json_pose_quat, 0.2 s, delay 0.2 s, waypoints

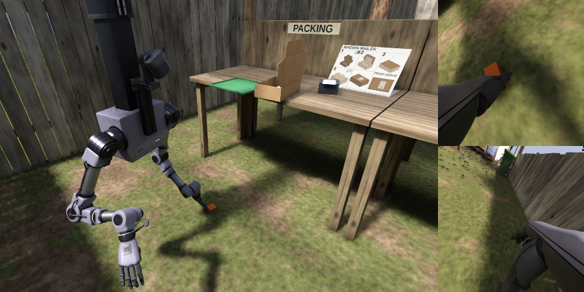R 360 -409 429, 7 0 -100, 74 -68 5, 96, tips 15 -12 123, 26 105 124, 5 106 125, -16 106 122, -40 102 103. L 146 259 75, -14 -48 -87, -24 -83 50, 25, tips 55 -104 75, 30 -140 101, 5 -148 109, -20 -144 98, -44 -123 85. Base. Camera 976 -760 1332, -46 75 -48, 86 51 -3
{"right": {"position": [0.360, -0.409, 0.429], "rotation": [0.013, 0.915, 0.403, 0.034], "gripper": 0.096, "thumb": [0.015, -0.012, 0.123], "index": [0.026, 0.105, 0.124], "middle": [0.005, 0.106, 0.125], "ring": [-0.016, 0.106, 0.122], "little": [-0.040, 0.102, 0.103]}, "left": {"position": [0.146, 0.259, 0.075], "rotation": [0.256, 0.957, -0.135, -0.035], "gripper": 0.025, "thumb": [0.055, -0.104, 0.075], "index": [0.030, -0.140, 0.101], "middle": [0.005, -0.148, 0.109], "ring": [-0.020, -0.144, 0.098], "little": [-0.044, -0.123, 0.085]}, "base": [0.000, 0.000, 0.000]}

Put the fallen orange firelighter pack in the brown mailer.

{"right": {"position": [0.360, -0.410, 0.429]}, "left": {"position": [0.150, 0.224, 0.079], "rotation": [0.276, 0.950, -0.138, -0.040], "gripper": 0.027, "thumb": [0.056, -0.104, 0.075], "index": [0.030, -0.144, 0.096], "middle": [0.005, -0.152, 0.103], "little": [-0.044, -0.124, 0.084]}}
